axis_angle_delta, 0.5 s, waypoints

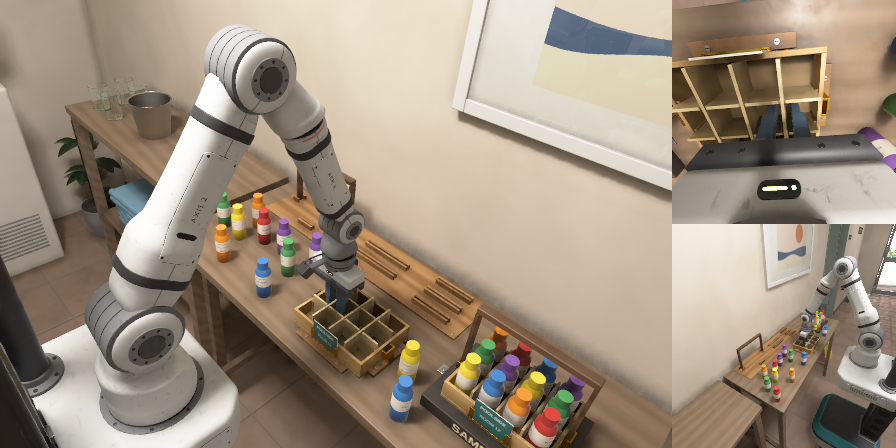R 462 -24 39, 1 0 -100, -1 100 0, 20. Base. Camera -86 -542 793, 58 57 -58, 73 -69 6

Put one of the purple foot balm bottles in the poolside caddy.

position: 1.9 3.5 6.4; rotation: -0.02 -1.00 -0.03 0.1; gripper: 4.6
